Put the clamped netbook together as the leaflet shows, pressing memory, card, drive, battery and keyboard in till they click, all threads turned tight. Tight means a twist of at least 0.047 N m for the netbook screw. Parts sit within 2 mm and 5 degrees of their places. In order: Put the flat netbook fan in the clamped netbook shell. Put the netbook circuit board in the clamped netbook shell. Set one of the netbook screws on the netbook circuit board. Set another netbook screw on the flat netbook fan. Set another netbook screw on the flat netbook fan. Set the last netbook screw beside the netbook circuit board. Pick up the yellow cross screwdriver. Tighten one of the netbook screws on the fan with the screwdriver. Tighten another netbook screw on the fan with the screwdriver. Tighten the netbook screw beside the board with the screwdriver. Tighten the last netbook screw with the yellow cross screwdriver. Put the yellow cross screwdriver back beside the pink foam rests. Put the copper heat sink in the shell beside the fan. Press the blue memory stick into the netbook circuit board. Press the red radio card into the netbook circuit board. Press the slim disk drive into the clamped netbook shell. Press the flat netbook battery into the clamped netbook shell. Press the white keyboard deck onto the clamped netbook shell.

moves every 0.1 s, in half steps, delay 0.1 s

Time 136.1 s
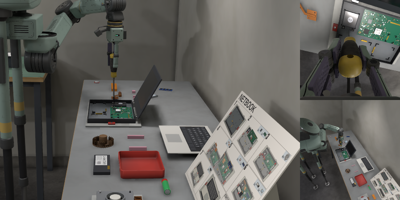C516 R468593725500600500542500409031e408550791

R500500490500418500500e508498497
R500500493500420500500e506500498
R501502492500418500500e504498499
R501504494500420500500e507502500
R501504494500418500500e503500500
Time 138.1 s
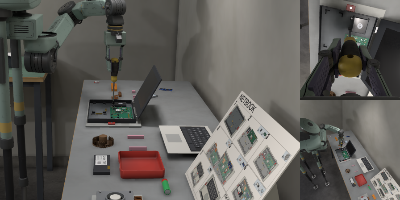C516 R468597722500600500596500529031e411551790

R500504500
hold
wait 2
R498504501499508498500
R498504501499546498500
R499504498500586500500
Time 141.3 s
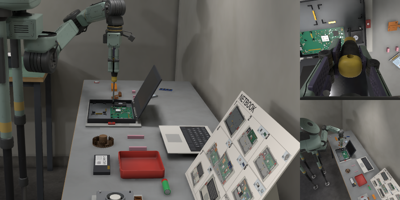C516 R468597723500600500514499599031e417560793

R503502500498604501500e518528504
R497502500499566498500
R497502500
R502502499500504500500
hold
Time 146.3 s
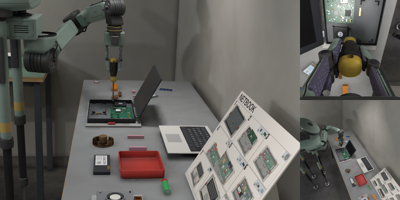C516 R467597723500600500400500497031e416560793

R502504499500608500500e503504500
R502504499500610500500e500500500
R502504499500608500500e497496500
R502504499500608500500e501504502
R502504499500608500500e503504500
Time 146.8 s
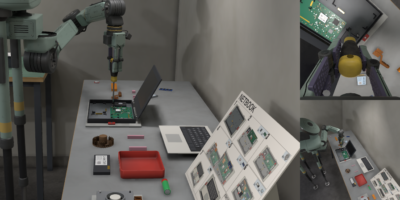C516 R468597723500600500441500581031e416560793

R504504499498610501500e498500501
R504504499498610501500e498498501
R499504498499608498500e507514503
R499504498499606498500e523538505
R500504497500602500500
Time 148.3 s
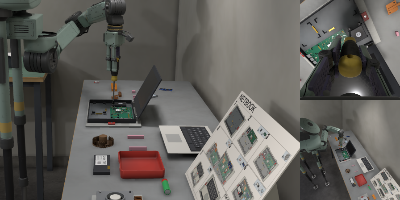C516 R468596723500600500532500595031e419562793

R498500504499396498500
R497498502499394498500e471468491
R498498501500392500500e492492499
R500500503498396501500e500500497
R500500503498392501500e496496498
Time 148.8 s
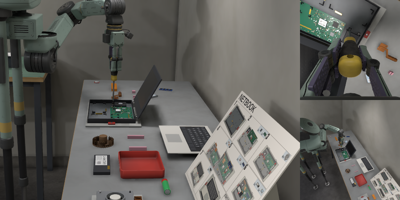C516 R468596723500600500440500580031e410551791

R497500500500394500500e496494498
R497500500500394500500e502500499
R497500500500394500500e507510503
R500500497501394502500e510508503
R500500497501394502500e500494497
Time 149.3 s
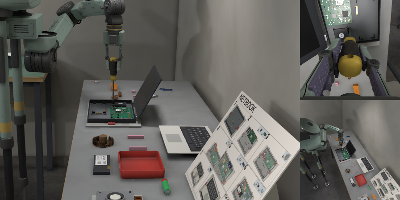C516 R467596723500600500400500495031e409551791

R499500498500392500500e495492496
R499498498500394500500e498500501
R499498498500396500500e501502502
R499500498500392500500e507508503
R499500498500392500500e503502500
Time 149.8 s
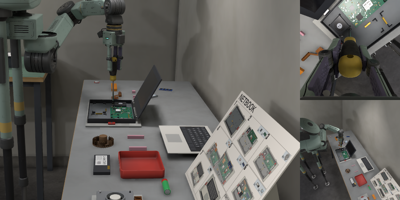C516 R467596723500600500449500414031e410551791

R500500497500394500500e499496498
R500500497500394500500e502498499
R502500499500394500500e503500500
R502500499500392500500e499494498
R502500499500402500500e499496498
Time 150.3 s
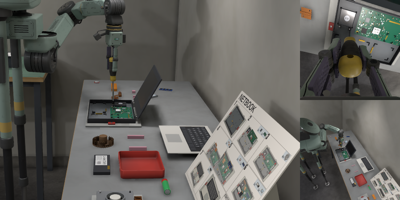C516 R467596722500600500543500410031e410551791

R502502499500436500500
R502506499500478500500
R500508500
R498508501499506498500
R498506501499544498500
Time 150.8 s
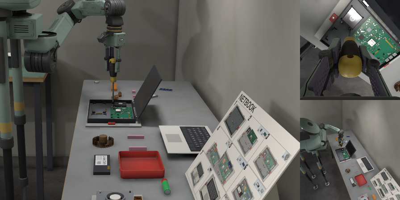C516 R467597722500600500573500432031e410550790

R500506500500584500500e528546515
R502506503498604501500e534554513
R501506502498606501500e523542511
R498506501499608498500e512528506
R498506501499608498500e502512503
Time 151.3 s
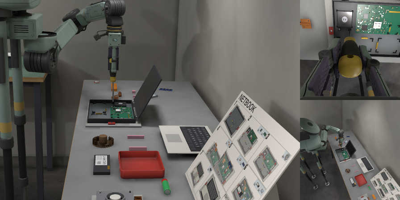C516 R467597722500600500503500400031e416559793

R500506503499608498500e494504502
R501506502500606500500e496500501
R503506500500608500500e501506502
R503506500500610500500e501504502
R500506503499608498500e494502502
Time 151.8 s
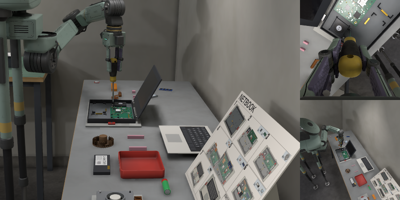C516 R467597723500600500419500442031e416560793

R500506503499608498500e494502502
R503506500500610500500e500506503
R503506500500608500500e503506500
R502506499500608500500e498502501
R500506500499610498500e496500501
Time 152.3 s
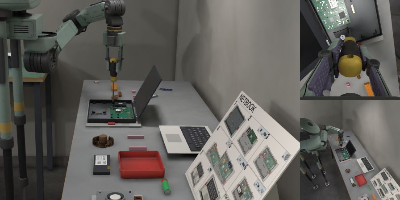C516 R467597723500600500406500535031e416560793

R502506499500608500500e501504502
R506506501498610501500e504508502
R506506501498608501500e500502500
R500506500499610498500e496498498
R500506500499608498500e504510502
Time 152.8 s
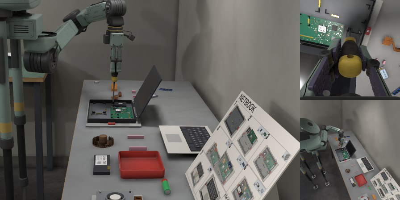C516 R468597723500600500477500597031e416560793

R502506496500606500500e508508501
R500506497500608500500e518522502
R500506497500600500500
R500506497500564500500e523538505
R503506500498528501500
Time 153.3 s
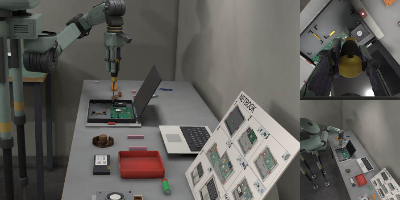C516 R468597722500600501564500577031e420565794

hold
hold
R498498501499500498500
R498494501499492498500
R500494500500456500500e480468497
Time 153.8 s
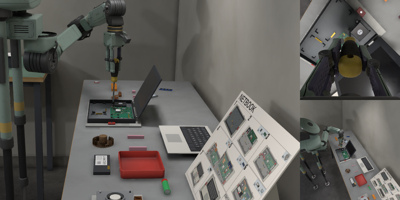C516 R468597723500600500567500574031e421567794

R500496500500418500500e465446493
R500498503500400500500e453436489
R500498503500394500500e451434486
R500498500500394500500e466452487
R500500500500396500500e483478493
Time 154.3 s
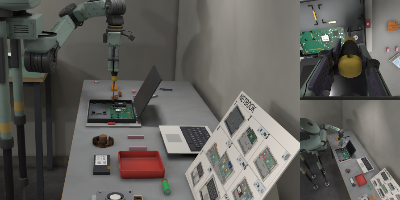C516 R468596723500600500493500600031e412553792

R498500501500396500500e492494499
R498500501500394500500e500504503
R498500501500394500500e503510505
R497500500500394500500e503508505
R497498500500394500500e498500501
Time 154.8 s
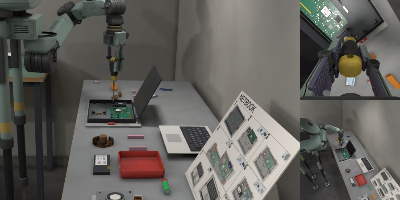C516 R468596723500600500414500551031e410551791

R497498500500394500500e496494498
R497500500500394500500e499498498
R497500500500394500500e500500500
R498500497500394500500e499496498
R500500500498392501500e502500499
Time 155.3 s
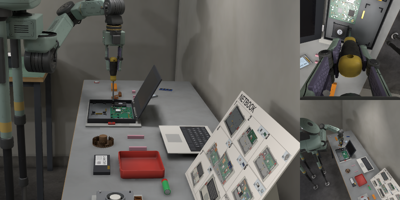C516 R467596723500600500410500457031e410551791

R500500500498392501500e502502499
R500500497500394500500e506504501
R500500497500394500500e506502498
R500500497500394500500e500496497
R500500497500392500500e498492497
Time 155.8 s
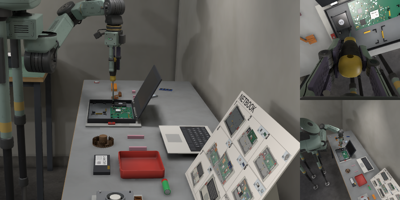C516 R467596722500600500485500401031e410551791

R502498499500394500500e502498499
R502500499500394500500e507508503
R502500499500400500500e506504501
R502504499500436500500
R500506500500476500500e501504502
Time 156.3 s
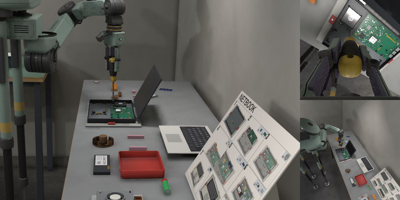C516 R467596722500600500571500429031e411551791

R500508500
R502506499500506500500
R501506502498544501500
R500506503497584500500
R500506503497602500500e524546513
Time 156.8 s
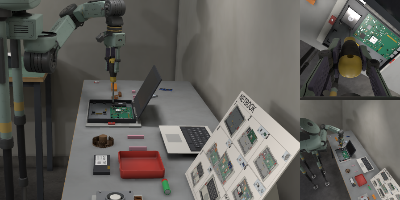C516 R467597722500600500558500419031e413554791

R497506502499608498500e509524506
R498506501499608498500e501510502
R500506500500608500500e498502501
R501506502500606500500e497498500
R500504500500610500500e498502501
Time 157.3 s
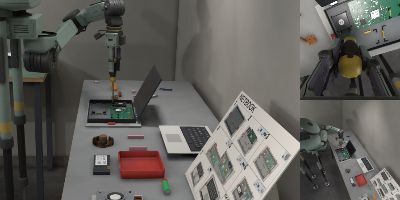C516 R467597723500600500466500406031e416560793

R500504500500610500500e500506503
R500504500500608500500e497502502
R504504502498608501500e495502503
R504504502498610501500e500506503
R502504503497610500500e500508503
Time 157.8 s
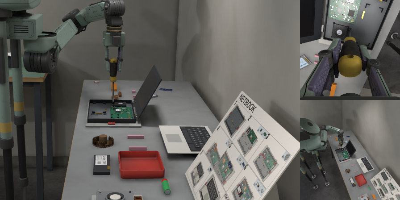C516 R467597723500600500403500476031e416560793

R500504500499610498500e497502502
R500504500499608498500e497500500
R502504499500608500500e501504502
R502504499500606500500e503504500
R502504499500610500500e500500500
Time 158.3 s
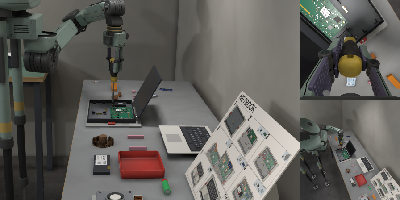C516 R467597723500600500427500568031e416560793

R504504499498608501500e506508501
R504504499498610501500e507512503
R500504497500610500500e501504502
R499504498499608498500e504510502
R499504498499608498500e507514503
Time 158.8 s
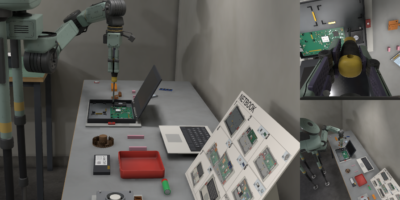C516 R468597723500600500515500599031e417561793

R503504500498604501500e520528503
R500504497500564500500
R502504499500524500500
hold
hold
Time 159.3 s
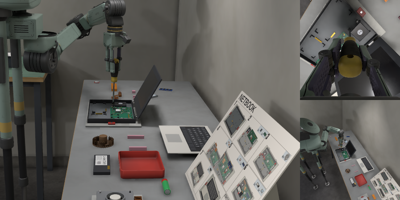C516 R468597722500600500567500574031e421565793

R500498500
R502492499500494500500
R500492500500458500500e479470498
R500496503500418500500e459448495
R500500503500396500500e449436490
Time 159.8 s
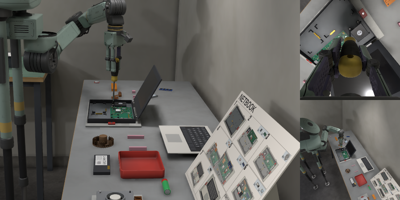C516 R468596723500600500550500587031e419562793

R500500503499396498500
R500500503500392500500e470464492
R498498501500394500500e492492499
R498498501500394500500e501504502
R498500501500394500500e498500501
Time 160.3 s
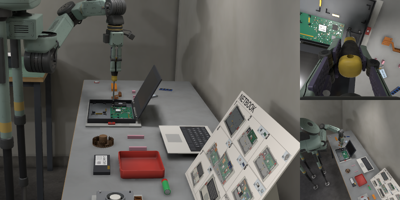C516 R468596723500600500457500590031e410551791

R497500500500394500500e494496499
R497500500500394500500e497500500
R497500500500394500500e500502500
R497498500500394500500e497496500
R497500500500394500500e496494498
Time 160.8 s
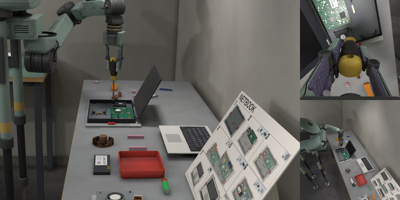C516 R467596723500600500401500515031e410551791

R499500498500392500500e500498500
R498500497500392500500e507508503
R500500500498396501500e506508501
R500500500498394501500e500498497
R500498497500392500500e498492497
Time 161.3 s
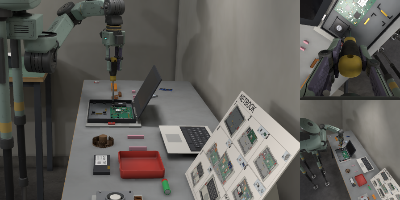C516 R467596723500600500433500426031e410552791

R499498498500394500500e502496496
R500500497500396500500e504500499
R500500497500392500500e508506501
R502500499500392500500e504502499
R502500499500392500500e500496497
